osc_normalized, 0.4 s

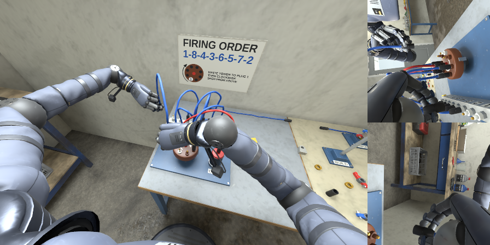R 399 137 240, 64 34 -69, -52 85 -6, 10, tips 15 32 125, 25 58 126, 6 56 125, -10 42 56, -22 42 51. L 574 245 215, 46 -62 -64, 79 62 -4, 10, tips 14 -34 124, 25 -59 126, 6 -59 125, -10 -42 56, -22 -42 51. Base. Camera 127 19 638, 65 16 -74, 24 -97 0

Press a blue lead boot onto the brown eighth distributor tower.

[0.098, -0.209, -0.281, 0.004, 0.003, -0.011, 1.00, 0.000, 0.000, 0.000, 0.000, 0.000, 0.000, 0.000, 0.000, 0.000, 0.000, 0.000, 0.000, 0.000, 0.000, 0.000, 0.189, -0.297, -0.223, 0.000, 0.000, 0.000, 1.00, 0.000, 0.000, 0.000, 0.000, 0.000, 0.000, 0.000, 0.000, 0.000, 0.000, 0.000, 0.000, 0.000, 0.000, 0.000, 0.000, 0.000, 0.000]
